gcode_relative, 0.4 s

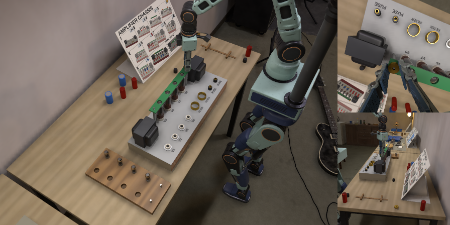R 413 159 1022, -1 0 -100, -59 81 1, 24. Base. Camera -79 1118 2040, 32 -52 -79, -85 -52 0

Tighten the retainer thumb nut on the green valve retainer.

G91 G1 X0.0 Y0.0 Z0.0 A0.0 B0.2 C-0.5 S44.3
